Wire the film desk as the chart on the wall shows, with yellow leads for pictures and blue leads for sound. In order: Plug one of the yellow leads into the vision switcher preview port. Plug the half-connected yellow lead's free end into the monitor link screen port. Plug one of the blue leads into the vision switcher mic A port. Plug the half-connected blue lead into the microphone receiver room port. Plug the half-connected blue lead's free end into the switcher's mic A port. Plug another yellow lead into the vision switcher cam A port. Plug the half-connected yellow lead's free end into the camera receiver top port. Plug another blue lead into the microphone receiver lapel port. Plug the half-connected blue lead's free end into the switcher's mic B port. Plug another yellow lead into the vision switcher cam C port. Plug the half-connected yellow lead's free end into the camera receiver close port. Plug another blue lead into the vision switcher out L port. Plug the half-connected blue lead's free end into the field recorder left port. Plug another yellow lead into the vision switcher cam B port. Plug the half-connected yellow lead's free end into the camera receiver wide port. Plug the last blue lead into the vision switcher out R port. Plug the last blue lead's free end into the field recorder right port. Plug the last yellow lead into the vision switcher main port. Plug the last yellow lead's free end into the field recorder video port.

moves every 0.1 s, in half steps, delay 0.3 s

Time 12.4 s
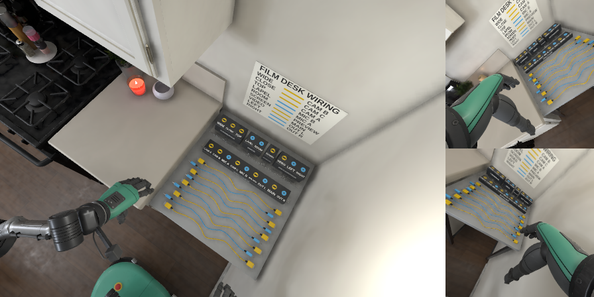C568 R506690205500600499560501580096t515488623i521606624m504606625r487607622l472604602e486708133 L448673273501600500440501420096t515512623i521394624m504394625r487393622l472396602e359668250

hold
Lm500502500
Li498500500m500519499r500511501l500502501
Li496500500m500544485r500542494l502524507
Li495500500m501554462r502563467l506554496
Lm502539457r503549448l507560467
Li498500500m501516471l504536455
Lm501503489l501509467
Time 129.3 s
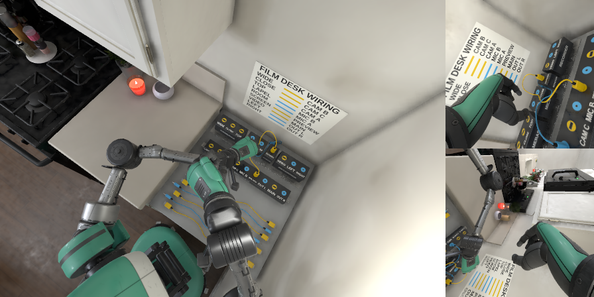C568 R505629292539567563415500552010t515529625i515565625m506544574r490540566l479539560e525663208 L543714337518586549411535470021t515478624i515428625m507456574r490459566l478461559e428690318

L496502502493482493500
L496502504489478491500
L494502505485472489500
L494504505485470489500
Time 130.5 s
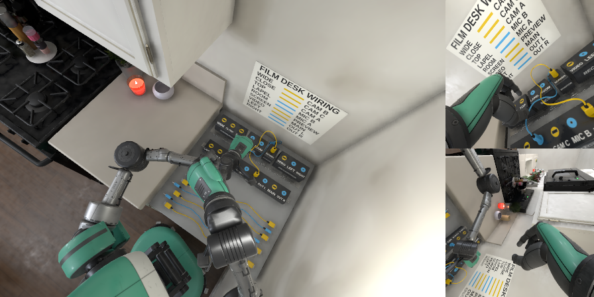C568 R505629292539567563415500552010t515529625i515565625m506544574r490540566l479539560e525663208 L539717339516593533446536424021t515478624i515428625m507456574r490459566l478461559e434692316

L499524508498494498500
L505540512
L509552517500500500500
L509552515
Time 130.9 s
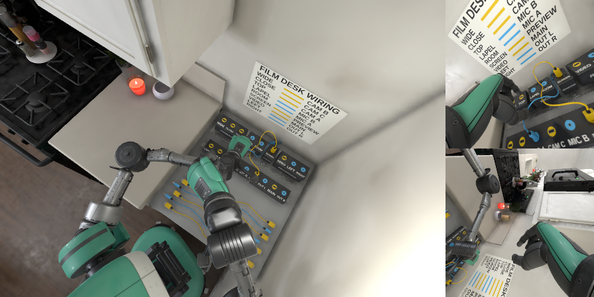C568 R505629292539567563415500552010t515529625i515565625m506544574r490540566l479539560e524663208 L539719339516594530455534417021t515478624i515428625m507456574r490459566l478461559e435693316

L507540513
L503522506
L502508502
hold
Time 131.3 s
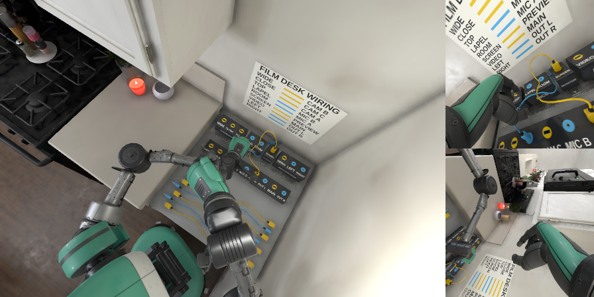C568 R505629292539567563415500552010t515529625i515565625m506544574r490540566l479539560e525663208 L540727342516594530456534417021t515478624i515428625m507456574r490459566l478461559e436697316

hold
hold
Lt500496500i500504500
Li500505500
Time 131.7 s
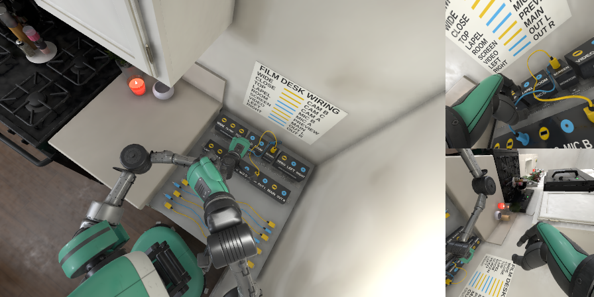C568 R505629292539567563415500552010t515529625i515565625m506544574r490540566l479539560e524663208 L541732343516594530456534417021t515478624i515428625m507456574r490459566l478461559e436699316

Lt500496500i500505500
Lt500497500i500505500
Lt500497500i500505500
Lt499497500i500505500
Lt499497500i500506500
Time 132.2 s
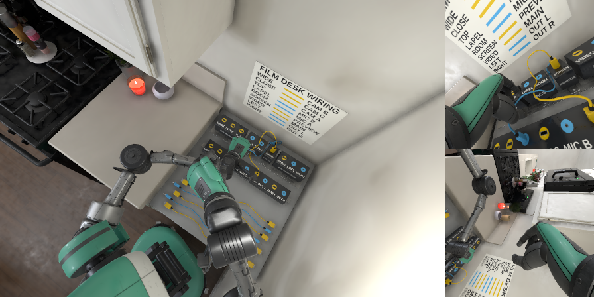C568 R505629292539567563415500552010t515529625i515565625m506544574r490540566l479539560e525663208 L541732343516594530456534417014t516474624i515433626m507456574r490459566l478461559e436699316

Lt500497500i501506500
Lt500497500i501506500
Lt500496500i501506500
Lt500496500i500506500
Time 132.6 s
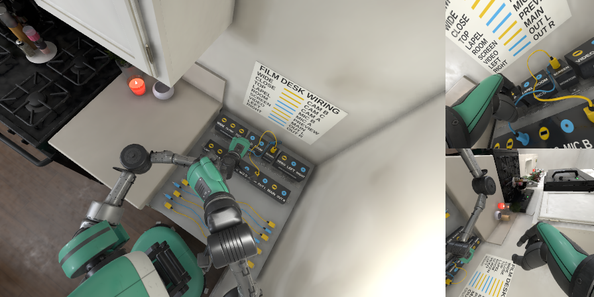C568 R505629292539567563415500552010t515529625i515565625m506544574r490540566l479539560e525663208 L541732343516594530456534417007t515470624i516440626m507456574r490459566l478461559e436699316

Lt500496500i500505499
Lt500496500
Lt500496500
L502496500502502500500t500496500
